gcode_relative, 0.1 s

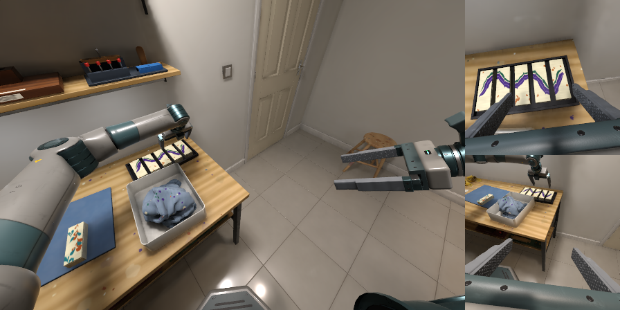R 393 -346 348, 47 63 -62, 74 -66 -12, 128. L 818 236 161, 46 33 -83, 58 -81 0, 128. Base. Camera 137 -9 675, 73 -7 -68, -10 -100 0

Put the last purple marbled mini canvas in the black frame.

T2 G91 G1 X0.0 Y0.0 Z0.0 A0.0 B0.0 C0.0 S128.0
